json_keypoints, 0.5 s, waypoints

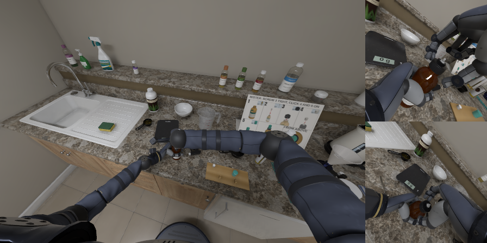R 511 101 1057, 4 0 -100, 97 24 4, 50, tips 15 14 124, 23 79 125, 7 79 125, -10 40 65, -21 39 59. L 520 70 977, 11 -94 -31, -99 -11 0, 18, tips 15 -22 123, 20 -58 124, 5 -52 124, -12 -63 120, -28 -74 109. Base. Head 8 45. Camera 130 11 1616, 70 10 -71, 14 -99 0
{"right": {"points": [505.5, 101.0, 1176.6, 476.8, 92.9, 1055.2, 544.7, 109.9, 1058.2], "thumb": [14.7, 14.0, 123.8], "index": [23.2, 79.1, 125.0], "middle": [6.6, 79.1, 125.3], "ring": [-9.5, 40.1, 65.1], "little": [-21.0, 38.8, 59.0]}, "left": {"points": [507.3, 183.8, 1014.1, 501.3, 68.3, 976.8, 538.7, 72.5, 976.8], "thumb": [15.4, -22.4, 122.8], "index": [19.8, -57.9, 124.2], "middle": [4.8, -52.1, 124.3], "ring": [-11.8, -62.7, 120.4], "little": [-27.6, -73.6, 108.7]}, "base": [0.0, 0.0, 0.000], "head": [0.138, 0.784]}

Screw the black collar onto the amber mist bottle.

{"right": {"points": [506.4, 95.4, 1177.5, 493.6, 68.9, 1056.0, 525.1, 131.5, 1059.3], "thumb": [14.8, 13.7, 123.8], "index": [23.2, 79.2, 125.0], "middle": [6.6, 79.0, 125.3], "ring": [-9.5, 40.1, 65.9], "little": [-20.9, 38.9, 59.6]}, "left": {"points": [507.4, 184.0, 1013.2, 509.0, 69.4, 975.9, 530.9, 71.9, 975.7], "thumb": [18.0, -48.4, 116.8], "index": [19.6, -42.3, 118.9], "middle": [4.9, -47.5, 122.3], "ring": [-12.1, -58.6, 119.1], "little": [-27.1, -71.0, 108.7]}, "head": [0.136, 0.784]}
